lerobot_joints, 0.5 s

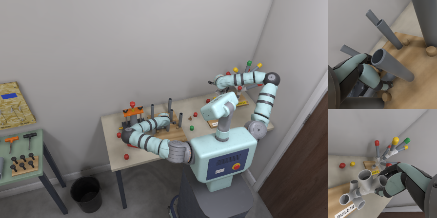R joints 138 68 -118 117 124 -112 163, 486 -264 283, 2 -6 -100, 48 -88 6, 22, tips 9 23 104, 22 58 105, 5 56 105. L joints 68 62 -74 116 58 -77 99, 514 172 46, 0 0 -100, -100 8 0, 40, tips 13 -13 104, 20 -65 106, 6 -66 105. Torso joints 208. Base. Camera -575 557 1417, 65 -24 -72, -31 -95 3
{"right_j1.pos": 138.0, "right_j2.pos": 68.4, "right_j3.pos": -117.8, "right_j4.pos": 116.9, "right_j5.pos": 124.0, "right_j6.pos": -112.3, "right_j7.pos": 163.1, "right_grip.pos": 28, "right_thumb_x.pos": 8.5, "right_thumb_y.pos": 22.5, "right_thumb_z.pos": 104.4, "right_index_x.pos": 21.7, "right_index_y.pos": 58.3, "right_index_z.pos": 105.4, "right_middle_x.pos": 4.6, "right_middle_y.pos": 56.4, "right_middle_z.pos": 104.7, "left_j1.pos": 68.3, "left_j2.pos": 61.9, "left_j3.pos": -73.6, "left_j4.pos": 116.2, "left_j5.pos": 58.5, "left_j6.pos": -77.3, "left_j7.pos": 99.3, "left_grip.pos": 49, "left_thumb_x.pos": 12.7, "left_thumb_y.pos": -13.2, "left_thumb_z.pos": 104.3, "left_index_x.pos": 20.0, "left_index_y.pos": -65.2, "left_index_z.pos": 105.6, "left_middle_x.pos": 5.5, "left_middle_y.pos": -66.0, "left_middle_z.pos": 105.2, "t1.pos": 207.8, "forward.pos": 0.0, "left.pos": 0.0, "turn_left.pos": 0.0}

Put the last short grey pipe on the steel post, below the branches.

{"right_j1.pos": 138.3, "right_j2.pos": 68.5, "right_j3.pos": -117.8, "right_j4.pos": 117.0, "right_j5.pos": 124.2, "right_j6.pos": -112.5, "right_j7.pos": 163.1, "right_grip.pos": 9, "right_thumb_x.pos": 11.6, "right_thumb_y.pos": 42.6, "right_thumb_z.pos": 98.2, "right_index_x.pos": 19.6, "right_index_y.pos": 49.2, "right_index_z.pos": 103.2, "right_middle_x.pos": 4.7, "right_middle_y.pos": 45.8, "right_middle_z.pos": 100.2, "left_j1.pos": 67.3, "left_j2.pos": 60.7, "left_j3.pos": -75.4, "left_j4.pos": 114.7, "left_j5.pos": 55.3, "left_j6.pos": -75.4, "left_j7.pos": 99.9, "left_grip.pos": 50, "left_thumb_x.pos": 12.8, "left_thumb_y.pos": -12.9, "left_thumb_z.pos": 104.3, "left_index_x.pos": 20.1, "left_index_y.pos": -65.4, "left_index_z.pos": 105.6, "left_middle_x.pos": 5.5, "left_middle_y.pos": -66.2, "left_middle_z.pos": 105.3, "t1.pos": 207.4, "forward.pos": 0.0, "left.pos": 0.0, "turn_left.pos": 0.0}
